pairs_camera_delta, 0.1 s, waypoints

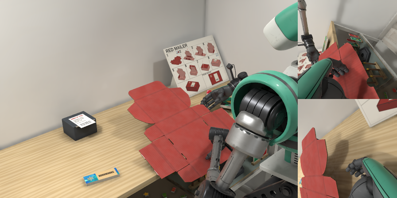R 298 17 1702, -55 54 -63, -65 20 73, 70, tips 15 5 124, 21 89 126, 4 89 125, -12 90 122, -27 89 109. L 276 225 1467, -32 63 71, -69 36 -63, 72, tips 15 -4 125, 21 -91 126, 4 -91 125, -12 -93 122, -27 -93 108. Base. Camera 1644, -3 -91 -42

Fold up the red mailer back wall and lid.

R: position x=-10 y=+6 z=-7 rotation rx=+0.9 ry=+0.2 rz=+0.0 grip=+1 thumb thumb_x=+0 thumb_y=+0 thumb_z=+0 index index_x=+0 index_y=+0 index_z=+0 middle middle_x=+0 middle_y=+0 middle_z=+0 ring ring_x=+0 ring_y=+0 ring_z=+0 little little_x=+0 little_y=+3 little_z=-1 | L: position x=+0 y=+1 z=+1 rotation rx=-0.1 ry=+0.0 rz=+0.0 grip=+6 thumb thumb_x=+0 thumb_y=+4 thumb_z=-2 index index_x=+0 index_y=-2 index_z=+0 middle middle_x=+0 middle_y=-1 middle_z=+0 ring ring_x=+0 ring_y=+0 ring_z=+0 little little_x=+0 little_y=+1 little_z=+0 | base forward=+0 left=+1 turn_left=+0.0
